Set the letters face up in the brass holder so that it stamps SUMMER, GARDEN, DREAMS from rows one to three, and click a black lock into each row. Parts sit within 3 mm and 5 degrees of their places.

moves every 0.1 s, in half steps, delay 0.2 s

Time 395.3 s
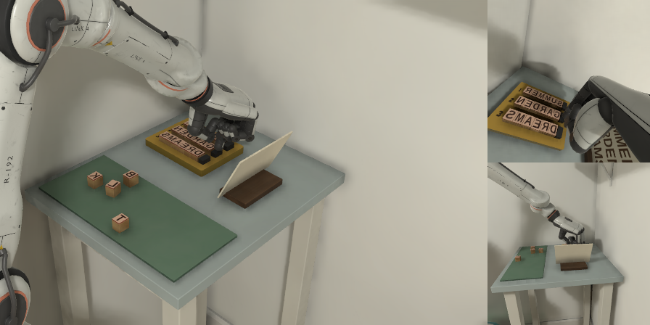C534 R498681534498599515576492564000t530563614i524573678m509562606r486557594l468555585e439570419

R526494528i501497499
R526500528i501497499
R517506519
R508508507i500496499
R503510501i500498500
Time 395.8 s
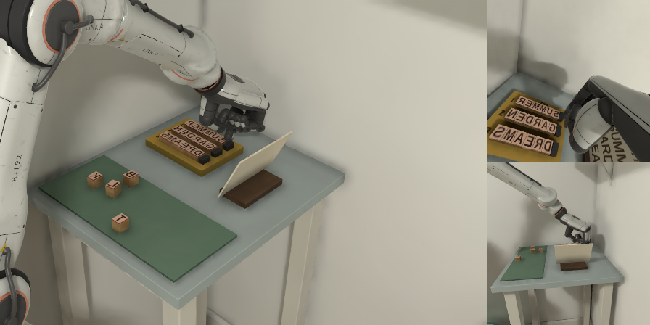C534 R504680541498599514576493564000t530563614i524570677m509562606r486557594l468555585e442573423

R499512498
R498512496
R498512496
R498518496i500502501
R498526495
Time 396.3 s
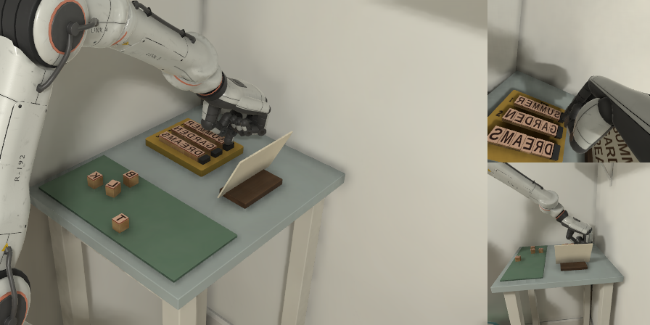C534 R504682541498599515576492564000t530563614i525566676m509562606r486557594l468555585e443574425

R495534494i499503501
R493542494i499504501
R492548493
R492554493i499506502
R492554493i499505502
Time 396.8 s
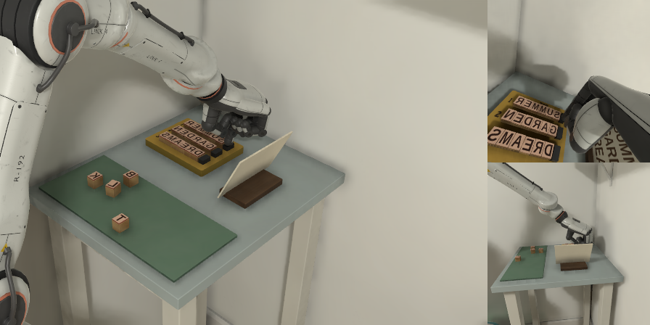C534 R505683542499599517576490564000t530562614i525564675m509562606r486557594l468555585e443574426

R492556493i499506502
Ri498508502
R492550493i498509503
R492536493i499506502
R496524495i499506502
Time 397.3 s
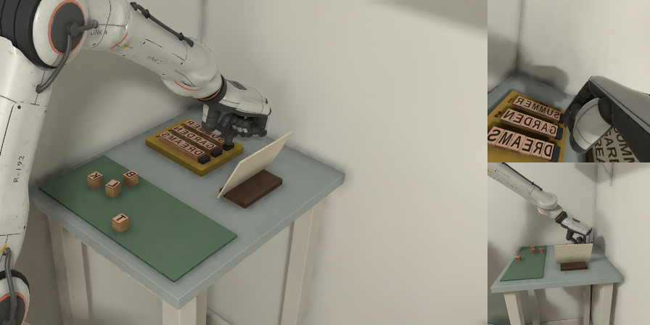C534 R505683542499598518576489564000t530563614i525565675m509562606r486557594l468555585e443574426

R497510497
R497498499i499504501
R499490498i499505502
R499486498i499503501
R499488498i500498500
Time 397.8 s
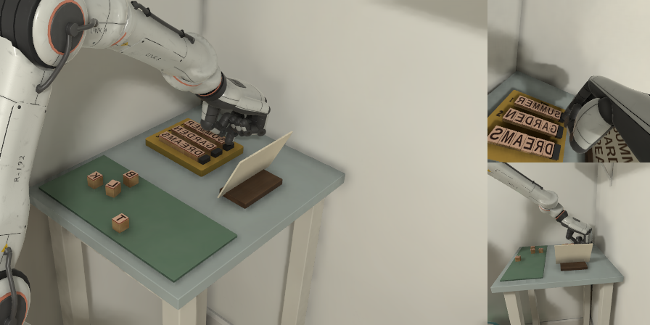C534 R504682542498599515576492564000t530563614i524570677m509562606r486557594l468555585e443574425

R499494498i501496499
hold
Ri500499500
R501494497
R501488497
R499478494
